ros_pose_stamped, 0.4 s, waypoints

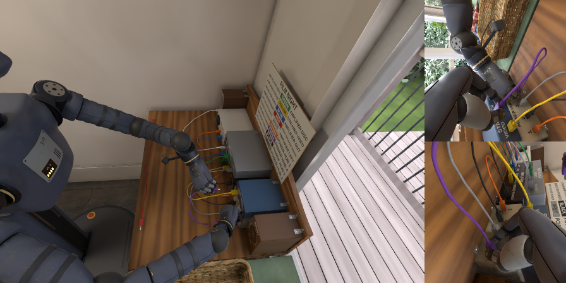R 735 -131 42, 60 5 -79, 1 100 7, 1, tips 16 37 124, 16 59 127, 7 45 63, -10 43 56, -22 42 51. L 639 -49 163, 65 -1 -76, 2 100 0, 2, tips 15 -34 124, 17 -57 126, 7 -45 63, -10 -43 56, -22 -42 50. Base. Camera 531 -439 870, 14 66 -74, 99 -12 9
right_pose: {position: {x: 0.7349, y: -0.1315, z: 0.0419}, orientation: {x: 0.014, y: 0.947, z: 0.031, w: 0.319}}
right_gripper: {position: 0.0006}
right_thumb: {thumb_x: 0.0158, thumb_y: 0.0365, thumb_z: 0.1242}
right_index: {index_x: 0.0163, index_y: 0.0590, index_z: 0.1266}
right_middle: {middle_x: 0.0066, middle_y: 0.0451, middle_z: 0.0631}
right_ring: {ring_x: -0.0100, ring_y: 0.0432, ring_z: 0.0557}
right_little: {little_x: -0.0218, little_y: 0.0416, little_z: 0.0507}
left_pose: {position: {x: 0.6387, y: -0.0489, z: 0.1635}, orientation: {x: 0.010, y: 0.938, z: -0.002, w: 0.346}}
left_gripper: {position: 0.0017}
left_thumb: {thumb_x: 0.0146, thumb_y: -0.0344, thumb_z: 0.1245}
left_index: {index_x: 0.0171, index_y: -0.0569, index_z: 0.1263}
left_middle: {middle_x: 0.0067, middle_y: -0.0452, middle_z: 0.0629}
left_ring: {ring_x: -0.0100, ring_y: -0.0433, ring_z: 0.0557}
left_little: {little_x: -0.0219, little_y: -0.0423, little_z: 0.0504}
base: {forward: 0.0000, left: 0.0000, turn_left: 0.000}

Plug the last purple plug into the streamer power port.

right_pose: {position: {x: 0.7311, y: -0.1337, z: 0.0642}, orientation: {x: 0.016, y: 0.947, z: 0.030, w: 0.320}}
right_gripper: {position: 0.0095}
right_thumb: {thumb_x: 0.0160, thumb_y: 0.0286, thumb_z: 0.1242}
right_index: {index_x: 0.0158, index_y: 0.0670, index_z: 0.1257}
right_middle: {middle_x: 0.0066, middle_y: 0.0441, middle_z: 0.0647}
right_ring: {ring_x: -0.0101, ring_y: 0.0423, ring_z: 0.0577}
right_little: {little_x: -0.0216, little_y: 0.0411, little_z: 0.0527}
left_pose: {position: {x: 0.6404, y: -0.0353, z: 0.1700}, orientation: {x: 0.010, y: 0.939, z: -0.002, w: 0.345}}
left_gripper: {position: 0.0000}
left_thumb: {thumb_x: 0.0170, thumb_y: -0.0481, thumb_z: 0.1203}
left_index: {index_x: 0.0186, index_y: -0.0427, index_z: 0.1205}
left_middle: {middle_x: 0.0066, middle_y: -0.0451, middle_z: 0.0623}
left_ring: {ring_x: -0.0101, ring_y: -0.0438, ring_z: 0.0552}
left_little: {little_x: -0.0215, little_y: -0.0422, little_z: 0.0504}
base: {forward: 0.0002, left: 0.0000, turn_left: 0.000}
